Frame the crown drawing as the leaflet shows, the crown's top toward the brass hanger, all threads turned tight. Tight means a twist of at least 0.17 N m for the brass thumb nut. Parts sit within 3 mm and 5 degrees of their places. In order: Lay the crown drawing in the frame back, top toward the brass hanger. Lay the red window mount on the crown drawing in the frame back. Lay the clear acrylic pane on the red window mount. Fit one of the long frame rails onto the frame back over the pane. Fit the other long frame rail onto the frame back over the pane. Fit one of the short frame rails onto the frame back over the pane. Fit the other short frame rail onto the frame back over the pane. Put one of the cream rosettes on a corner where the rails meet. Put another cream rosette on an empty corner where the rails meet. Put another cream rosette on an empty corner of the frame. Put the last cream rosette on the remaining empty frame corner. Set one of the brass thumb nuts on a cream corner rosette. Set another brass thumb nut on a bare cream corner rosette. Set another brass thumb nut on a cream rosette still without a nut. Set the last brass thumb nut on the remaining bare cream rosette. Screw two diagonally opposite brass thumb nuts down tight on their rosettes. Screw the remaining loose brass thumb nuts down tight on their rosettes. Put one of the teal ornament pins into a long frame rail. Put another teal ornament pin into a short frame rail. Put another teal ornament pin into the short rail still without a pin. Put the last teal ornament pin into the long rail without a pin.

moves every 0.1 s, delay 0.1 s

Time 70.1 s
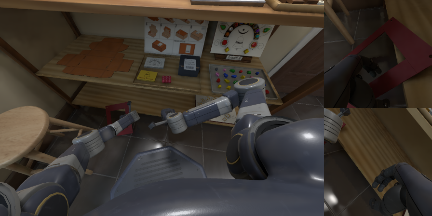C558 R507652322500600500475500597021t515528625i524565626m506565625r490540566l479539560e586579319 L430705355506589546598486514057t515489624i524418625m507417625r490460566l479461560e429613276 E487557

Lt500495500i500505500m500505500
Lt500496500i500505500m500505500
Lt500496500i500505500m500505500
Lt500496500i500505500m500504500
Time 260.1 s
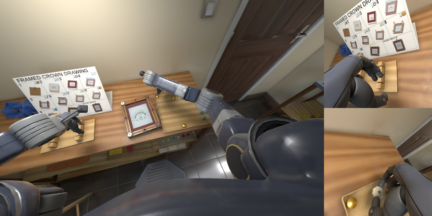C558 R502649381500600500562500578011t517528606i518564608m506544566r490542559l479541553e554596320 L408617295500600500570500428035t515478624i524429625m507428625r490460566l479461560e376550217 E487557

R455500490500496501500
R461501491500496501500
R469501493500497500500
R477500495
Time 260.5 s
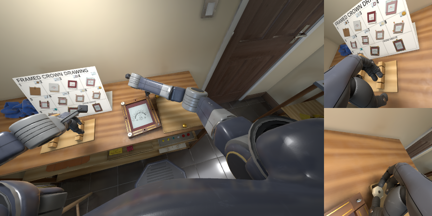C558 R480650376500600500557500582011t517528606i518564608m506544566r490542559l479541553e537593320 L408617295500600500570500428035t515478624i524429625m507428625r490460566l479461560e377550217 E487557

R486500497500499500500
R493500498501499501500
R498499499
hold
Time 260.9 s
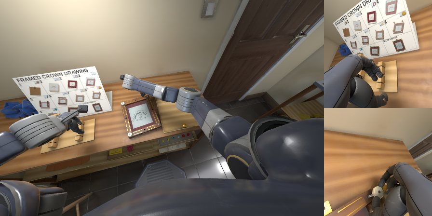C558 R474650375500600500556500583011t517528606i518564608m506544566r490542559l479541553e530592319 L408617295500600500570500428035t515478624i524429625m507428625r490460566l479461560e377550217 E487557

R502499499500500500500
hold
R501503499e498497501
R502509499499500500500
R502512499
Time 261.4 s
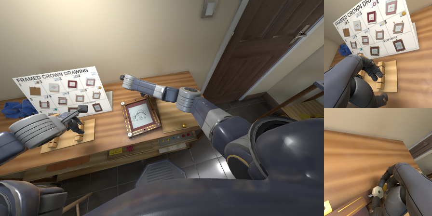C558 R474650375500600500556500583011t517528606i518564608m506544566r490542559l479541553e530592319 L408617295500600500569500428035t515478624i524429625m507428625r490460566l479461560e377550217 E487557

R502512498
R502510499
R502510499
R501509499
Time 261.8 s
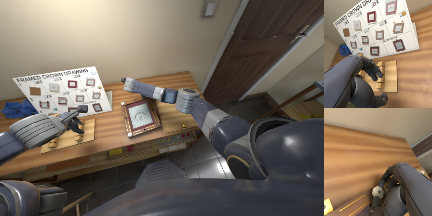C558 R474656375500600499556500583011t517528606i518564608m506544566r490542559l479541553e529593318 L408617295500600500570500428035t515478624i524429625m507428625r490460566l479461560e377550217 E487557

R501508499
R501505499
hold
hold
